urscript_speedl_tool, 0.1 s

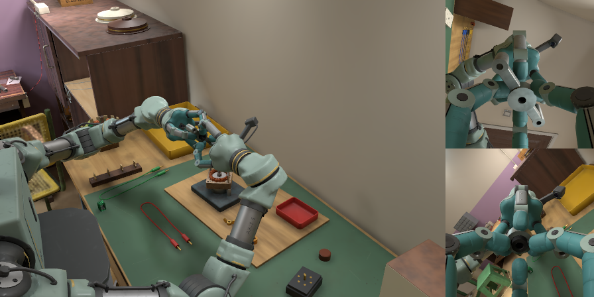R -66 513 933, -57 5 82, 21 97 9, 24, tips 0 -20 133, 17 10 132, -17 10 132. L -76 516 947, 59 -9 -80, 56 -67 48, 24, tips 0 22 146, 15 -10 145, -18 -10 145. Base. Camera 804, -2 51 86, 100 4 0

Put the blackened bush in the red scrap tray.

speedl(in_tool([0.000, -0.003, 0.031, 0.00, 0.00, 0.00]), a=5) # right
rq_move(212) # right
set_thumb([0.000, 0.000, 0.000]) # right
set_index([0.000, 0.000, 0.000]) # right
set_middle([0.000, 0.000, 0.000]) # right
speedl(in_tool([0.000, 0.000, 0.000, 0.00, 0.00, 0.00]), a=5) # left
rq_move(238) # left
set_thumb([0.000, 0.000, 0.000]) # left
set_index([0.000, 0.000, 0.000]) # left
set_middle([0.000, 0.000, 0.000]) # left
set_base([0.000, 0.000, 0.00])
